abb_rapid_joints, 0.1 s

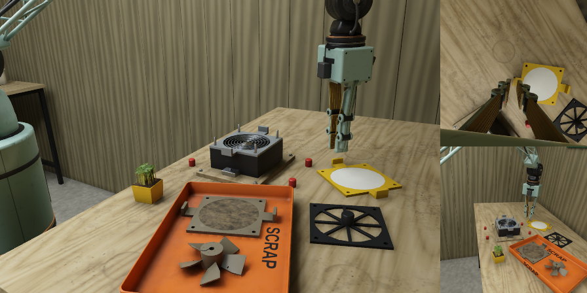R joints 55 50 83 0 47 -12, 546 -734 66, 0 0 -100, -68 -73 0, 19. Torso joints 148. Base. Camera -371 -1000 408, 77 53 -35, 55 -83 -5
MoveAbsJ [54.9,50.2,83.5,-0.1,46.5,-12.0], vmax, fine, tool0;
g_MoveTo 19.0;
Set_torso [147.9];
Set_base [0.0,0.0,0.0];

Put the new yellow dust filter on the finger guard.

MoveAbsJ [54.9,51.0,83.6,-0.1,45.6,-11.9], vmax, fine, tool0;
Set_base [-0.1,0.0,0.0];
